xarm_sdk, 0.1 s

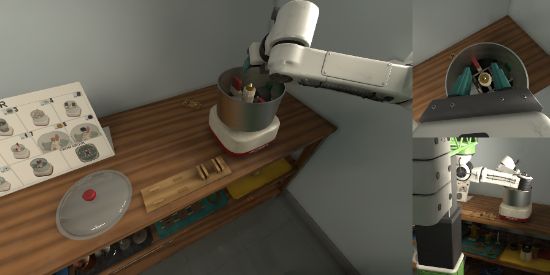R 830 -321 1124, 60 -39 -70, -54 -84 0, 46. Base. Camera 503 146 1401, 51 -41 -75, -63 -78 0
arm.set_servo_cartesian([830.4, -320.6, 1124.1, 179.9, -45.3, -32.9])
arm.set_gripper_position(419)
base.move(0.0, 0.0, 0.0)

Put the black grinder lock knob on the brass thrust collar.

arm.set_servo_cartesian([830.4, -320.5, 1123.9, 179.9, -45.4, -32.9])
base.move(0.7, 3.1, 0.0)
